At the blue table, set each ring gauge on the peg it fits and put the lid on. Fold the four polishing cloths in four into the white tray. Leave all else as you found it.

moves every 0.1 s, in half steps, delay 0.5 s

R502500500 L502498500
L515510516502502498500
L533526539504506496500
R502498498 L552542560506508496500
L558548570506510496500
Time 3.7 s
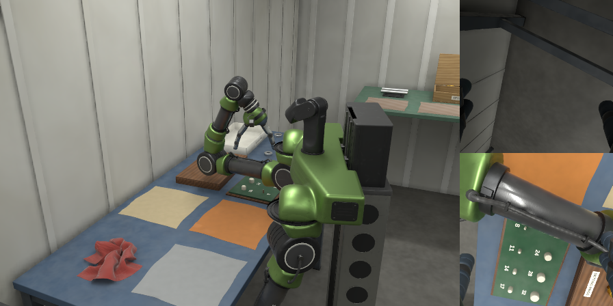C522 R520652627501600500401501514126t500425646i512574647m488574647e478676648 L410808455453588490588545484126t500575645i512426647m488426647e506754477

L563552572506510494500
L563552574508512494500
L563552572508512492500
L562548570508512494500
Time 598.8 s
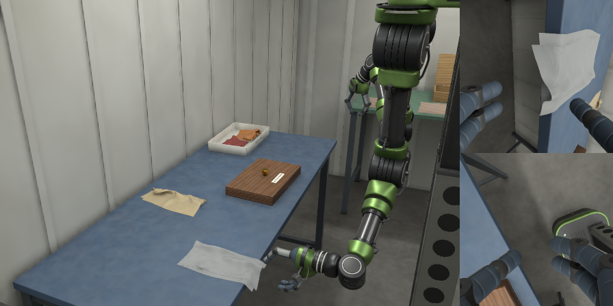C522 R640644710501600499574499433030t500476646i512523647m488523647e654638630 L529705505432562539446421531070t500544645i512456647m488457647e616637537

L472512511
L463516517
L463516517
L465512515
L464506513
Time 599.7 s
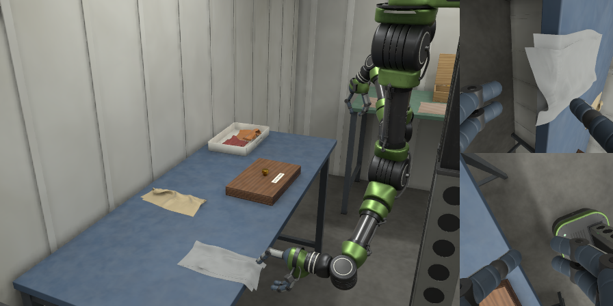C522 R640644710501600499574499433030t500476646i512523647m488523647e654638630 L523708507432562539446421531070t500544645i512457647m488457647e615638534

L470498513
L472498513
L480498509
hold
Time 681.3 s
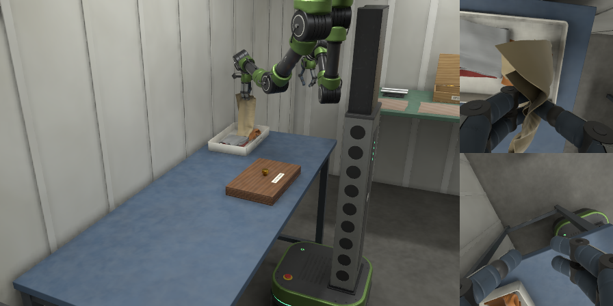C522 R608644854501600499574498432030t500476646i512523647m488523647e622638772 L519654820500600500541500591000t500504642i512493646m488493645e548612726

hold
hold
hold
hold
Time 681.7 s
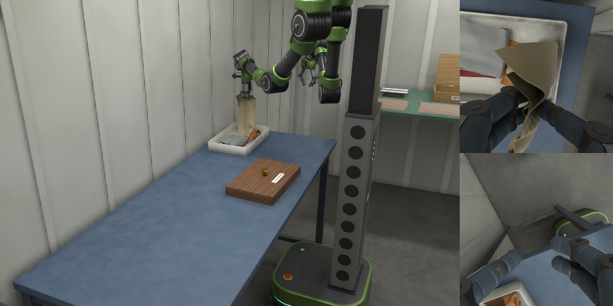C522 R608644854501600499574498432030t500476646i512523647m488523647e622638772 L519654820500600500541500591000t500504642i512493646m488493645e548612726

hold
hold
hold
hold
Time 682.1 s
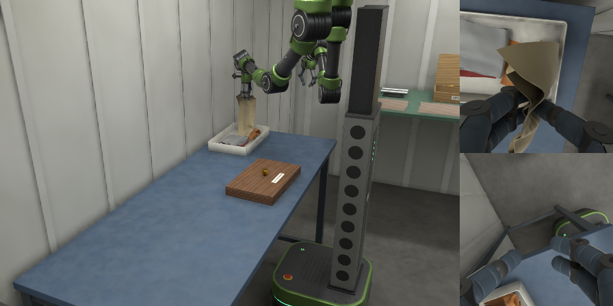C522 R608644854501600499574498432030t500476646i512523647m488523647e622638772 L519654820500600500541500591000t500504642i512493646m488493645e548612726

hold
hold
hold
hold
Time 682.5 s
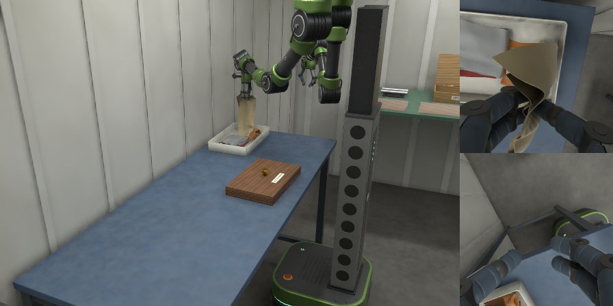C522 R608644854501600499574498432030t500476646i512523647m488523647e622638772 L519654820500600500541500591000t500504642i512493646m488493645e548612726

hold
L500476494
L500452492
L500432492
L500428490
L502430490
L504432490
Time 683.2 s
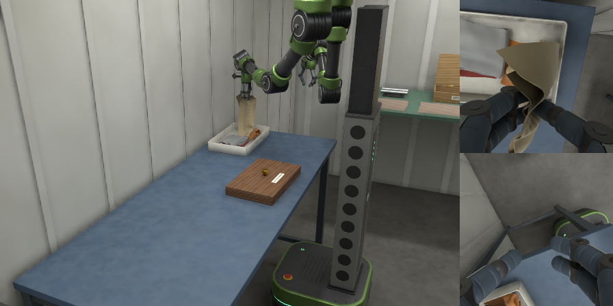C522 R608644854501600499574498432030t500476646i512523647m488523647e622638772 L519654820500600500541500591000t500504642i512493646m488493645e548612726

L516442491
L532454489
L552468486
L568480486
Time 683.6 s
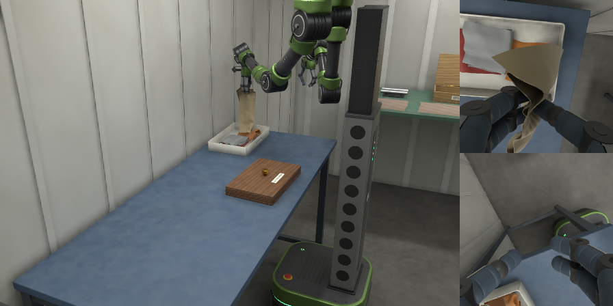C522 R608644854501600499574498432030t500476646i512523647m488523647e622638772 L519643819500600500541500591000t500504642i512493646m488493645e547611727

L578488485
L581492483
L583494483
L581494483
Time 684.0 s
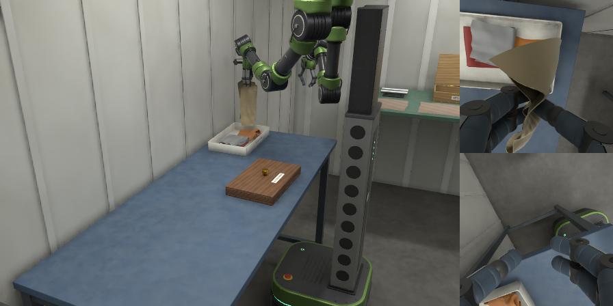C522 R608644854501600499574498432030t500476646i512523647m488523647e622638772 L522634818500600501541499591000t500504642i512493646m488493645e547610728

L580496485
L578500487500502500500
L576502487
L574506489500504500500
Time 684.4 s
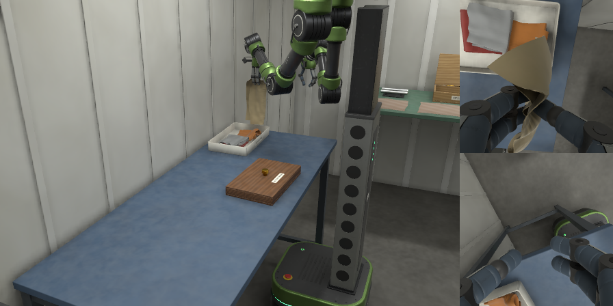C522 R608644854501600499574498432030t500476646i512523647m488523647e622638772 L535632816500600501541499591000t500504642i512493646m488493645e553614727

L572508490
L570508492500504500500
L570510490
L570510490500504500500
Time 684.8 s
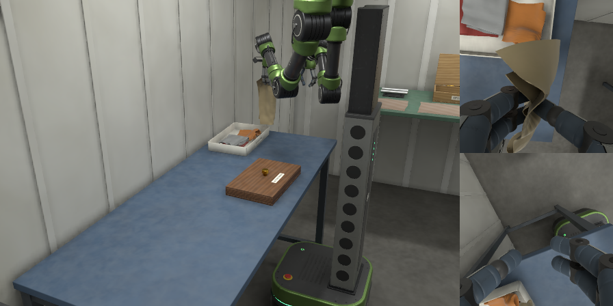C522 R608644854501600499574498432030t500476646i512523647m488523647e622638772 L549632814500600500541500591000t500504642i512493646m488493645e560618724

L570510490
L568510492500504500500
L564512492
L558514492
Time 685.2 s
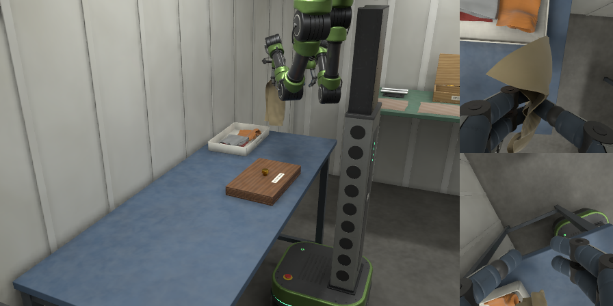C522 R608644854501600499574498432030t500476646i512523647m488523647e622638772 L561633812500600500543500590000t500504642i512493646m488493645e565620722

L548518494500502500500
L538524495
L530528495
L522532495
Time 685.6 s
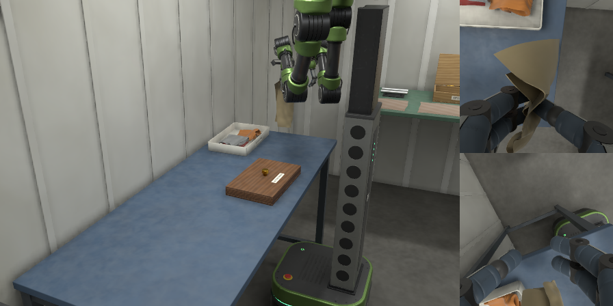C522 R608644854501600499574498432030t500476646i512523647m488523647e622638772 L573635811500600500545500589000t500504642i512493646m488493645e570622720

L520532497
L518534497
L516534495
L514534494
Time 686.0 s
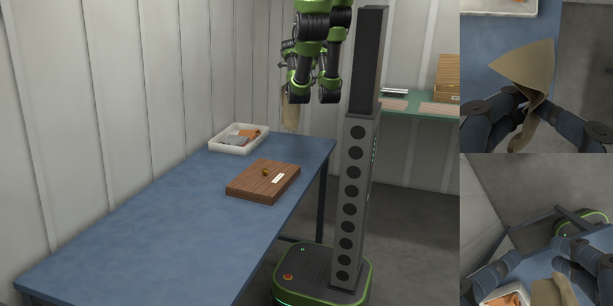C522 R608644854501600499574498432030t500476646i512523647m488523647e622638772 L581639810500600500546500589000t500504642i512493646m488493645e574623719

L510534492
L506534492
L502536490
L502538490
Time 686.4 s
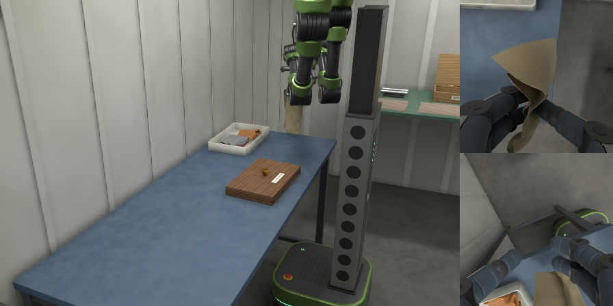C522 R608644854501600499574498432030t500476646i512523647m488523647e622638772 L584645810500600500546500589000t500504642i512493646m488493645e575625716

L500536490
L500534488
L497530482
L493528476
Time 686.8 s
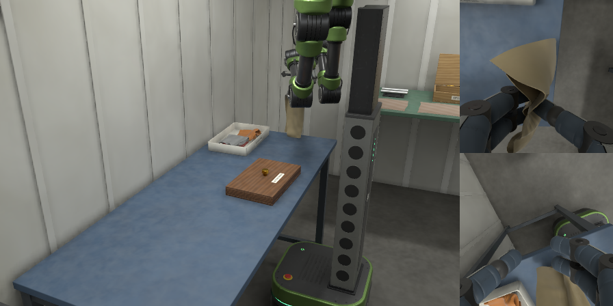C522 R608644854501600499574498432030t500476646i512523647m488523647e622638772 L585651810500600500546500589000t500504642i512493646m488493645e576626714

L489518468502498500500
L485512461
L482506455
L480506453500498500500
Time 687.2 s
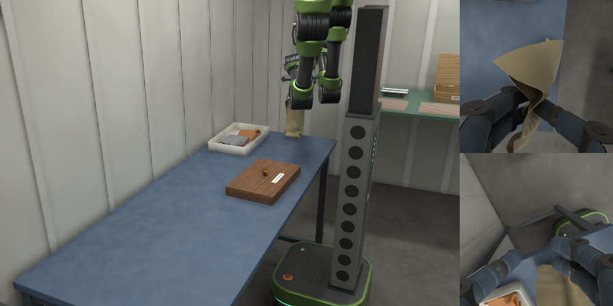C522 R608644854501600499574498432030t500476646i512523647m488523647e622638772 L585657808500600500546500589000t500504642i512493646m488493645e576628711

L480506453
L480506453498498500500
L480504453498498500500
L480502453
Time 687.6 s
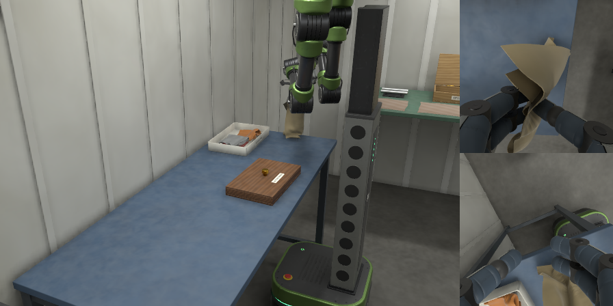C522 R608644854501600499574498432030t500476646i512523647m488523647e622638772 L583661803500600501545499589000t500504642i512493646m488493645e575630705

L480504453500498500500
L480504453
L480504453500498500500
L480504451500498500500
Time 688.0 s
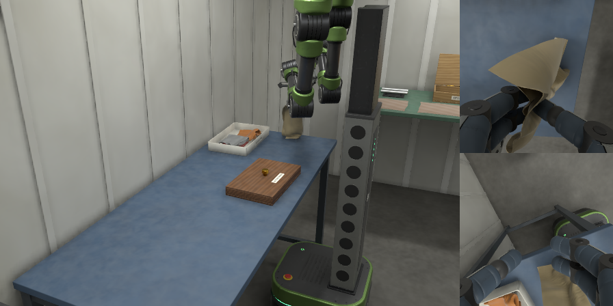C522 R608644854501600499574498432030t500476646i512523647m488523647e622638772 L579662795500600500544500590000t500504642i512493646m488493645e574633698

L480506451
L480506453500498502500
L480506453
L482504455500498500500
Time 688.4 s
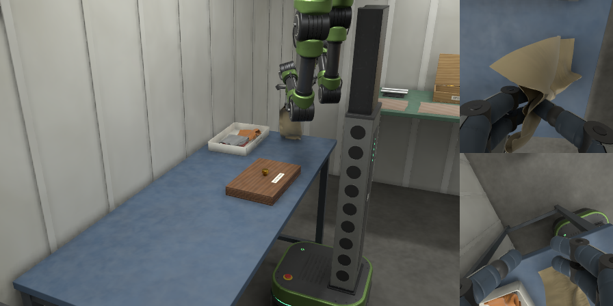C522 R608644854501600499574498432030t500476646i512523647m488523647e622638772 L576663788500600500543500590000t500504642i512493646m488493645e574635691

L487502466
L493500482498498500500
hold
hold
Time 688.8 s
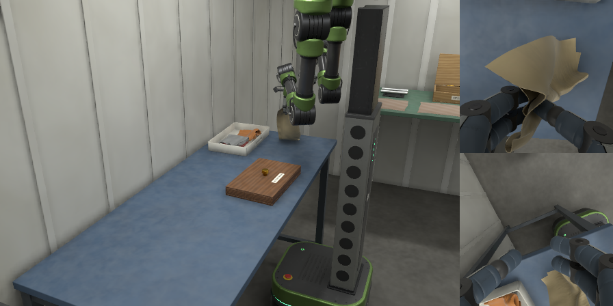C522 R608644854501600499574498432030t500476646i512523647m488523647e622638773 L572664780500600501542500591000t500504642i512493646m488493645e573637683

hold
hold
L495508484504500498500
L489518472508500498500
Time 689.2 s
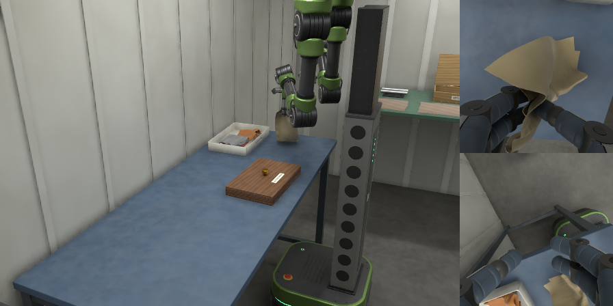C522 R608644854501600499574498432030t500476646i512523647m488523647e622638773 L570664775500600500541500591000t500504642i512493646m488493645e574638678

L485526465510500498500
L483526463510500498500
L483528465508500496500
L483528465508500496500
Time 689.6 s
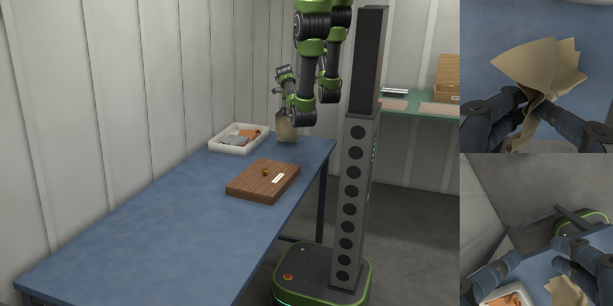C522 R608644854501600499574498432030t500476646i512523647m488523647e622638773 L570664775500600500541500591000t500504642i512493646m488493645e574638679

L483528465508500496500
L485528465510500498500
L485528465510500496500
L485530465512500496500
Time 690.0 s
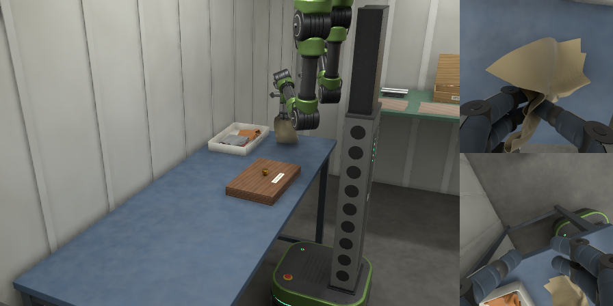C522 R608644853501600499574498432030t500476646i512523647m488523647e622638773 L567669770502600505541495591000t500504642i512493646m488493645e575638671

L485530465514500496500
L485534467514500496500
L487534466514500494500
L485534469514500494500t500487493
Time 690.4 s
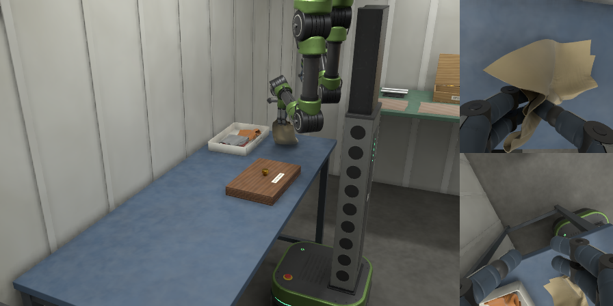C522 R608644854501600499574498432030t500476646i512523647m488523647e622638773 L564674764504599510541489591000t500504642i512493646m488493645e577638662

L485532469516500493500
L485534469516500493500
L487534466516498493500
L487532468514498496500
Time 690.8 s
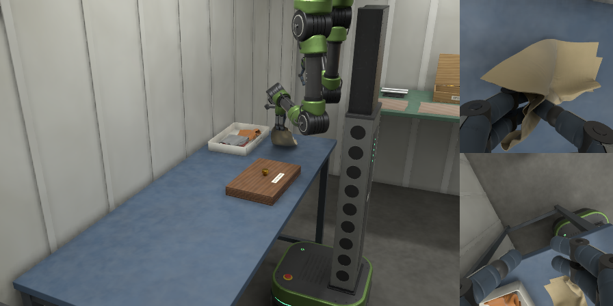C522 R608644854501600499574499432030t500476646i512523647m488523647e622638773 L561679759508598517540481590000t500504642i512493646m488493645e580637654

L491522478510500498500
L496510488
L500502496502500500500
hold
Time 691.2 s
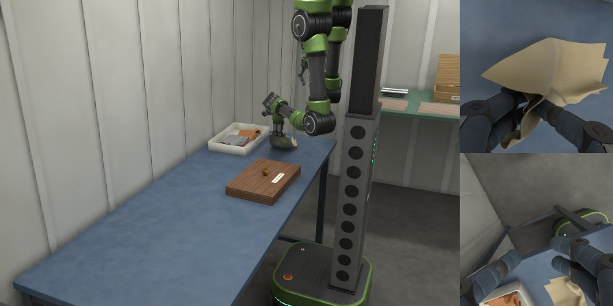C522 R608644854501600499574498432030t500476646i512523647m488523647e622638773 L558685754512596526539471587000t500504642i512493646m488493645e585636649

hold
hold
hold
L500500500
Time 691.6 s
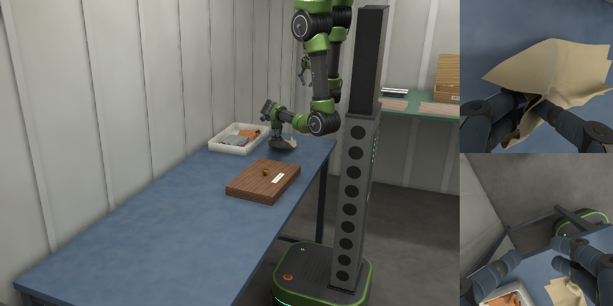C522 R608644853501600499574499432030t500476646i512523647m488523647e622638773 L557689751514594532539466586000t500504642i512493646m488493645e589635646

L498500502 B498501500
L494500506 B496503500
L492498510 B494504500
L492498512 B493504500
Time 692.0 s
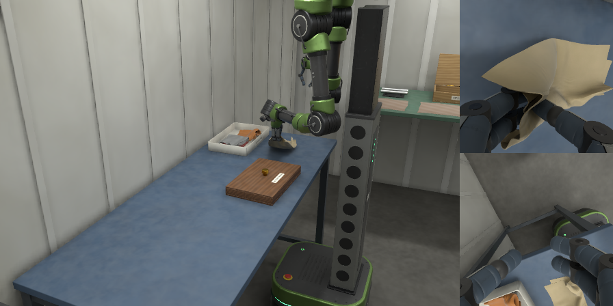C522 R608644854501600499574498432030t500476646i512523647m488523647e622638773 L557689751513594532538466586000t500504642i512493646m488493645e589635646

L489498516 B491505500
L487500520 B490506500
L485500523 B489507500
L483498525 B488507500
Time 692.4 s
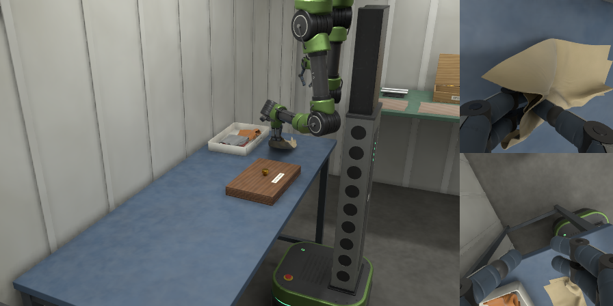C522 R609644853501600499574498432030t500476646i512523647m488523647e622638772 L557689751514594531538466586000t500504642i512493646m488493645e589635646

L481498527 B487508500
L479498529 B487508500
L479498531 B486509500
L479498533 B486509500
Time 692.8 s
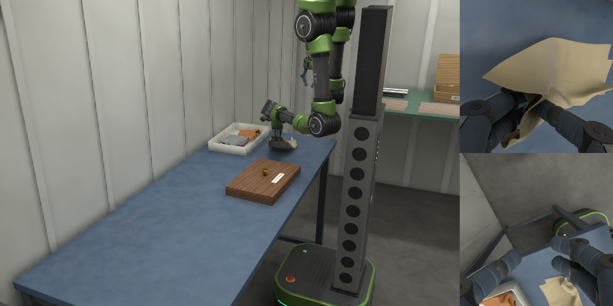C522 R611644849501600499574498432030t500476646i512523647m488523647e625638768 L557689751514594531538466586000t500504642i512493646m488493645e589636646

L479498533 B485509500
L479498533 B486508500
L479500531 B486508500
L479500531 B486509500
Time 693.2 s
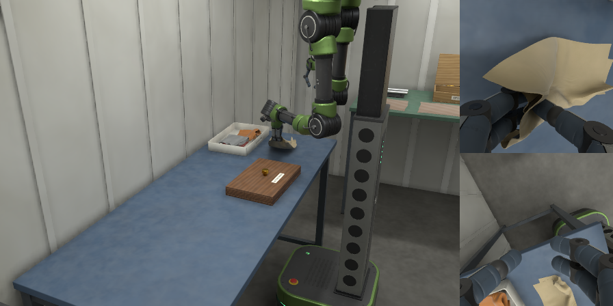C522 R615644844501600499574499432030t500476646i512523647m488523647e628638763 L557689751514594531538466586000t500504642i512493646m488493645e590637645

L479498529 B486509500
L481498527 B488508499
L483498525 B489506499
L485500523 B490506500
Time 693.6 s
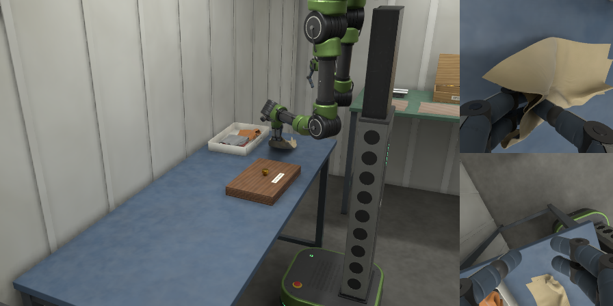C522 R619644838501600499574499432030t500476646i512523647m488523647e632638758 L557689751514594532538466586000t500504642i512493646m488493645e590638645

L487498522 B491506501
L489498516 B492505500
L490498512 B493503500
L492498508 B495503500
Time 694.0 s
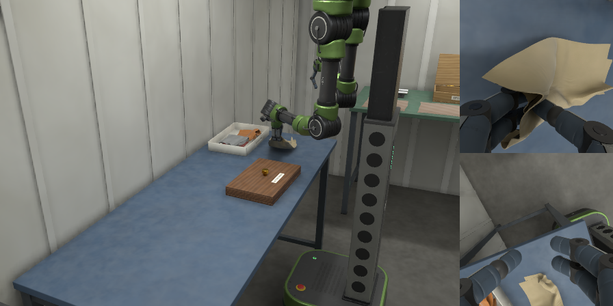C522 R622644832501600499574499432030t500476646i512523647m488523647e636638752 L557689751514594532538466586000t500504642i512493646m488493645e589638646

L496500506
L498500504 B499501500
hold
hold
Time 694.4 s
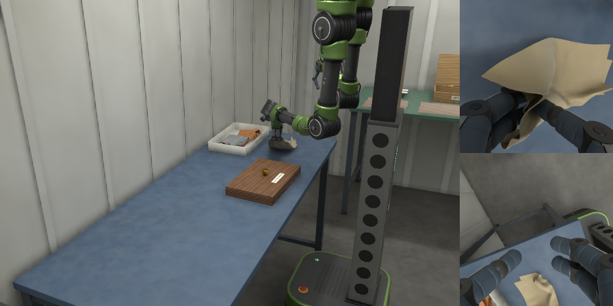C522 R624644829501600499574498432030t500476646i512523647m488523647e638638748 L557689751514594531538466586000t500504642i512493646m488493645e589638646

hold
hold
hold
R477522481500492500500
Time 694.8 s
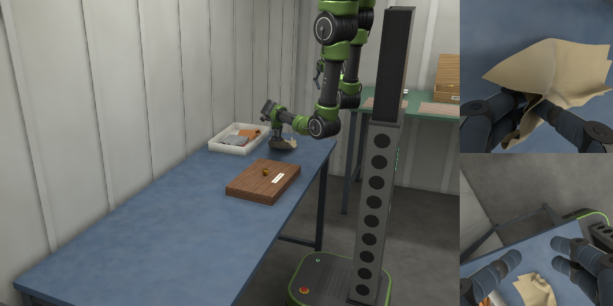C522 R625644828501600499574499432030t500476646i512523647m488523647e639638747 L557689751514594531538466586000t500504642i512493646m488493645e589638646

R453548466500486500500
R434570454502480502500
R430572450502480502500
R430572450502478502500
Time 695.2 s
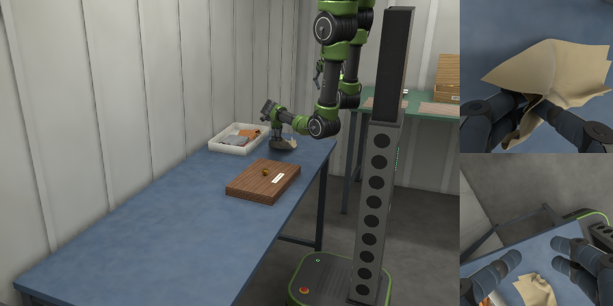C522 R625644828501600499574498432030t500476646i512523647m488523647e639638747 L557689752513594531538466586000t500504642i512493646m488493645e589638646

R430572450502478502500
R432572452502478502500
R434570452500480502500
R436566454500480502500
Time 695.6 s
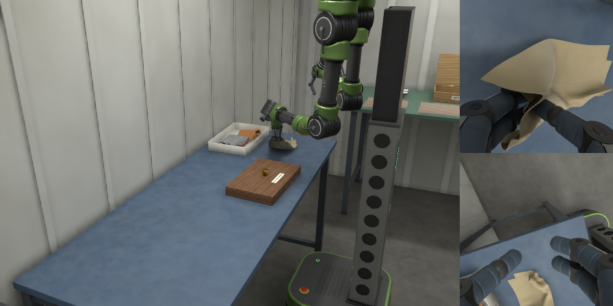C522 R617652823501600499579499439030t500476646i512523647m488523647e639638740 L557689752514594531538466586000t500504642i512493646m488493645e589638646

R440562456500482502500
R445558458500482502500
R449556460500484502500
R449552462500484502500
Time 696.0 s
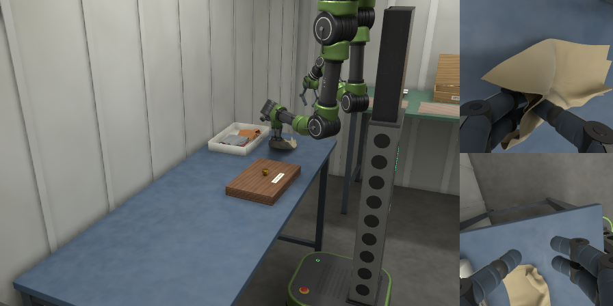C522 R605665815501600500586499450030t500476646i512523647m488523647e643637729 L557689751513594532538466586000t500504642i512493646m488493645e589638646

R449552462500484502500
R451552460500482502500
R453550462500484502500
R467536473500488502500
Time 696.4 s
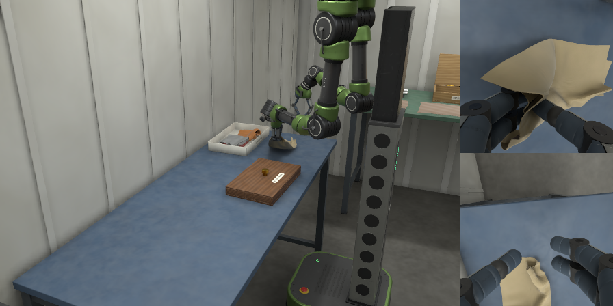C522 R594676808501600500591499459030t500476646i512523647m488523647e647637725 L557689751514594531538466586000t500504642i512493646m488493645e589638646

hold
hold
hold
hold
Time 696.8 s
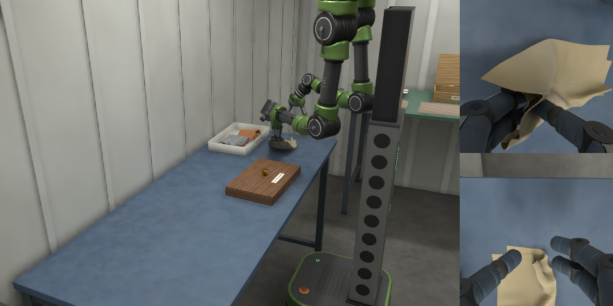C522 R585685802501600500595499469030t500476646i512523647m488523647e650636725 L557689751514594531538466586000t500504642i512493646m488493645e589638646

R497508482t500501500i500499500m500499500
R491516466500496500500
R486524452t500505499i500497499m500496499
R486526452502494500500t500502500i500498500m500498500
R488526456500494502500t500505499i500497499m500496499
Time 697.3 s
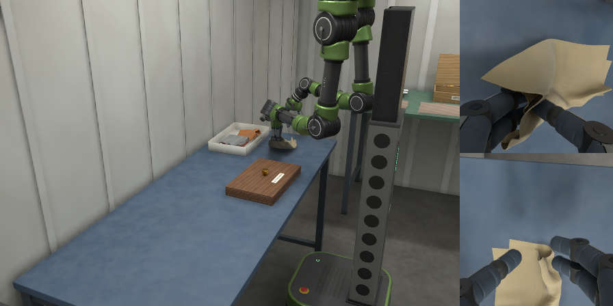C522 R582689799500600500596500473030t500476646i512523647m488523647e651636726 L557689751514594532538466586000t500504642i512493646m488493645e589638646

R491526462t500500501i500499500m500499500
R493526474t500499500
R495528482
R498528490t500499500
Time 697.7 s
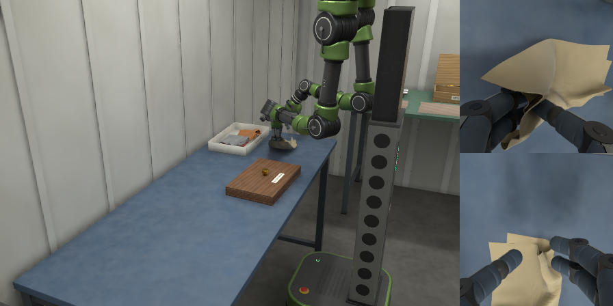C522 R580691795500600500597500474027t500477646i512522647m488522647e653636725 L557689751514594531538466586000t500504642i512493646m488493645e589638646

R500526494
R500526496
R500524496
R500518496
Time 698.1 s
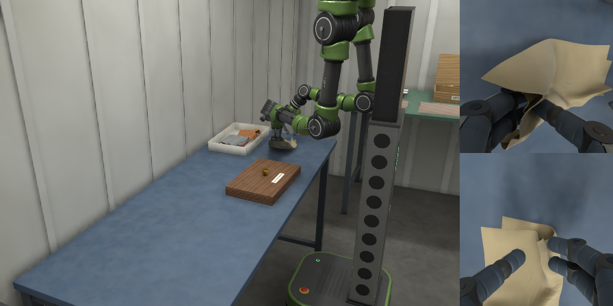C522 R578696789500600500597500476023t500480646i512520646m488519646e657635724 L557689751514594532538466586000t500504642i512493646m488493645e589638646

hold
hold
hold
hold
